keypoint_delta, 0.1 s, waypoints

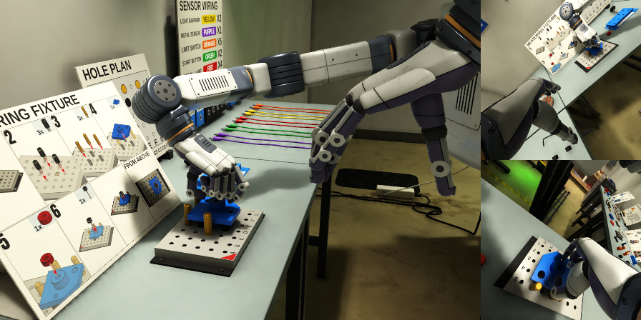R -48 353 764, 0 100 1, 95 1 -31, 26, tips 16 19 106, 16 75 108, 6 44 73, -10 40 63, -22 39 57. L 143 163 417, 0 100 0, 91 0 -43, 96, tips 15 12 123, 21 -106 124, 4 -106 125, -13 -107 122, -28 -104 102. Base. Camera 415, 0 33 94, 100 1 0

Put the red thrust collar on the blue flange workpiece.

R497521610502501512501500487t500500500i500501499m500500500r500500503l500500502 L499500500502498501501500499
